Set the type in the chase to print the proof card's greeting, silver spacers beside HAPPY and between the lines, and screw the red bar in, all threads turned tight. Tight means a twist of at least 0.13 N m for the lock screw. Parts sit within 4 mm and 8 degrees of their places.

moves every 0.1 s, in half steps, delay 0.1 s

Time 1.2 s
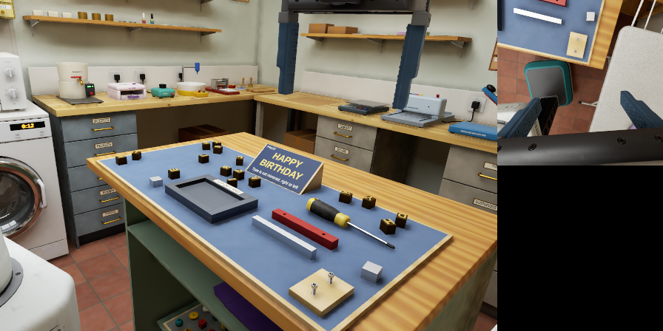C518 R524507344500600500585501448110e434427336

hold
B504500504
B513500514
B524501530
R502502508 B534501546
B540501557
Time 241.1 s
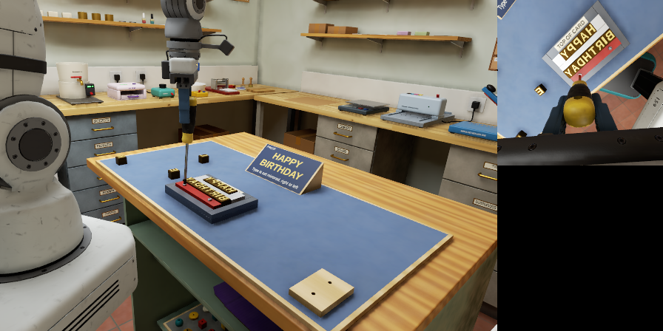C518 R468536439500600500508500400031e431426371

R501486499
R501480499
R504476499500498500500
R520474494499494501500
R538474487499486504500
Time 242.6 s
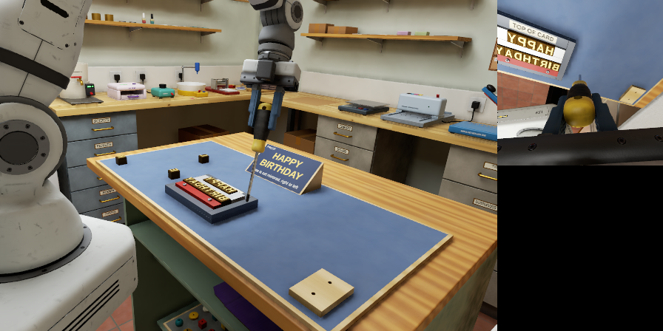C518 R511535423487592462595500468031e457435390

R594532469472424500500
R597534472472424497500
R597534475472424492500
R596536476474426489500
R592538481479432487500
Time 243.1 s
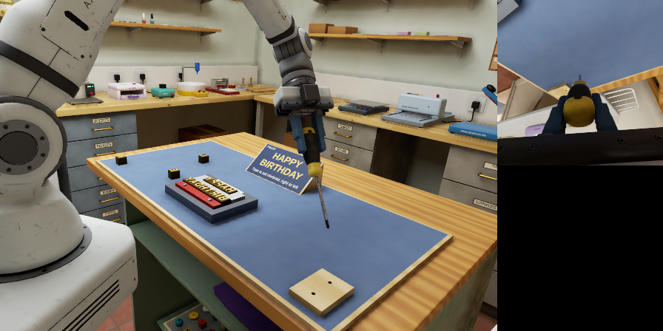C518 R537544415521579443594500534031e468442398

R583538484483442489500
R562534488489464492500
R537532494496482496500
R516528501
R500528506
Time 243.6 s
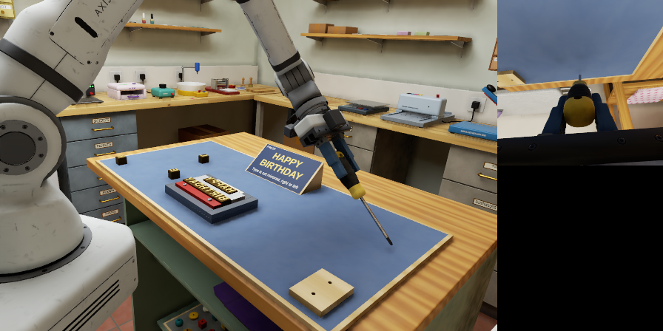C518 R553553411545571446576500565031e474447400

R487534516
R479542524
R479550527
R480550523
R483552520
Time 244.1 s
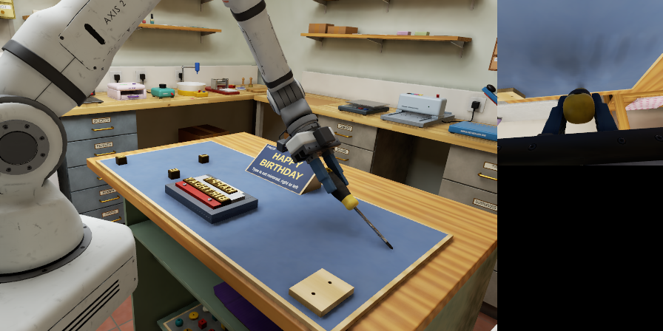C518 R549564416546571446576500565032e477452406

R485554516
R487552513500500500500
R492546509
R494536506
R496526504501500501516
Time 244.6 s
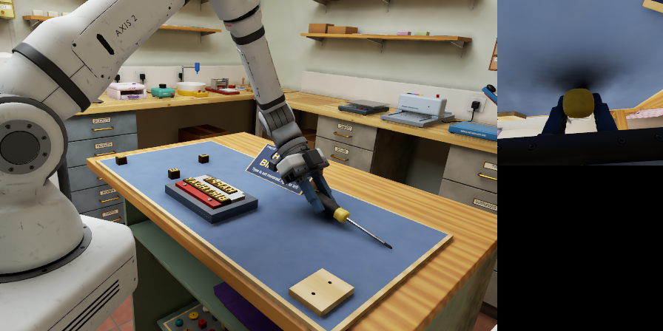C518 R546577420546570446576500565032e480459413

R497514503
hold
hold
hold
hold
hold
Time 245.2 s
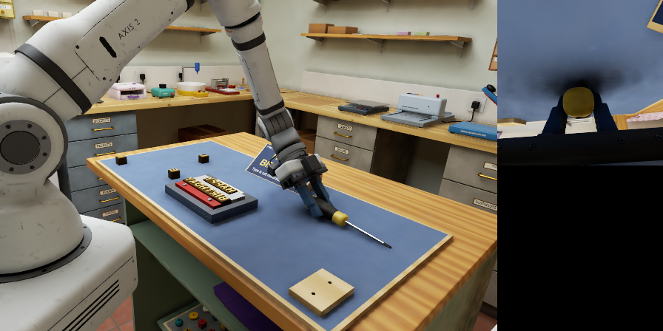C518 R546579420546571446576500565031e481462415

hold
hold
hold
hold
hold
R499488501
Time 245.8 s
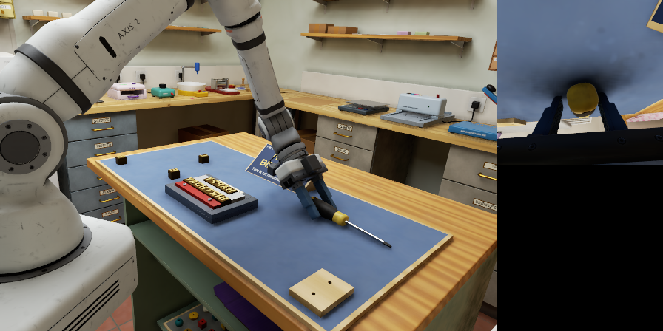C518 R546579420546571446576500565048e481462415

R497474503
R493450507
R490430510
R489418514
R487420513
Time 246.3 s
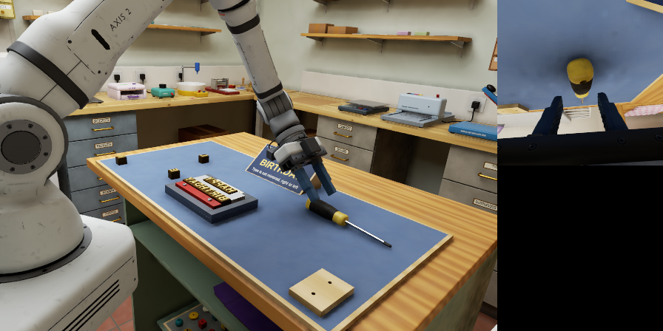C518 R544567422546571446576500565048e477456412

R489440511
R493464507
R499484504
hold
hold
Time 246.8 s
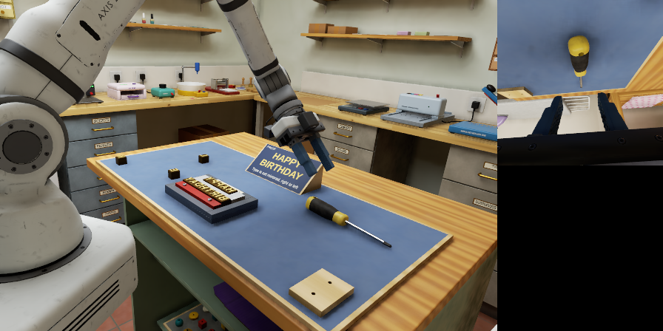C518 R542556424546571446576500565048e470449408

hold
hold
hold
hold
hold
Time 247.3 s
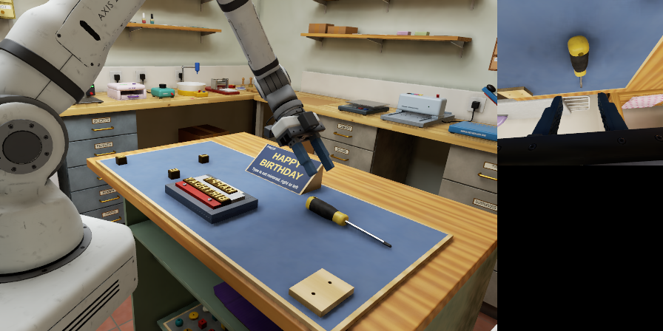C518 R542556424546571446576500565048e471449408

hold
hold
hold
hold
hold
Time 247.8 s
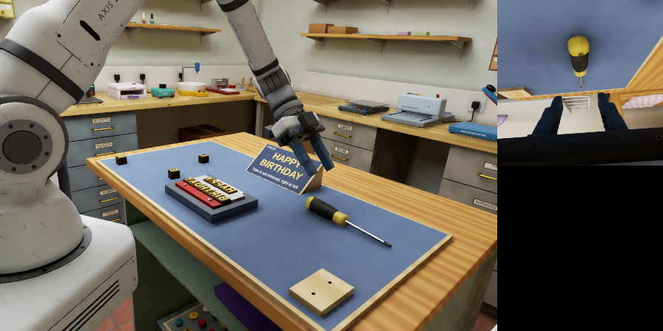C518 R542556424546571446576500565048e471449408

done
